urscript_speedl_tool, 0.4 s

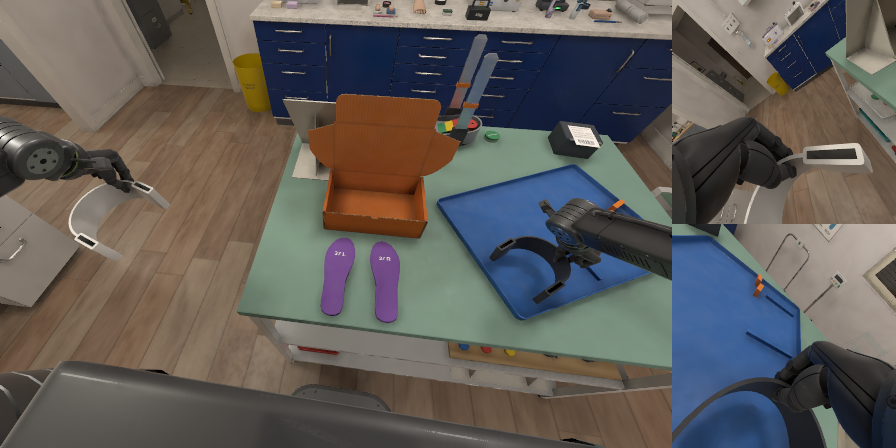R 562 593 322, 1 100 0, 100 -1 1, 0, tips 12 33 104, 21 42 105, 5 44 105, -8 35 48, -18 34 43. L -452 420 405, 0 100 0, 18 0 -98, 0, tips 12 -32 104, 20 -42 105, 6 -43 105, -8 -36 47, -19 -35 42. Base. Head 8 54. Camera 671, 0 81 59, 100 0 0

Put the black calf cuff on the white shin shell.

speedl(in_tool([0.088, -0.116, -0.219, -0.01, 0.00, -1.03]), a=5) # right
rq_move(253) # right
set_thumb([0.000, 0.000, 0.000]) # right
set_index([0.000, 0.000, 0.000]) # right
set_middle([0.000, 0.000, 0.000]) # right
set_ring([0.000, 0.000, 0.000]) # right
set_little([0.000, 0.000, 0.000]) # right
speedl(in_tool([0.000, 0.000, 0.000, 0.00, 0.00, 0.00]), a=5) # left
rq_move(255) # left
set_thumb([0.000, 0.000, 0.000]) # left
set_index([0.000, 0.000, 0.000]) # left
set_middle([0.000, 0.000, 0.000]) # left
set_ring([0.000, 0.000, 0.000]) # left
set_little([0.000, 0.000, 0.000]) # left
set_base([0.000, 0.000, 0.000])
set_head([0.00, 0.00])
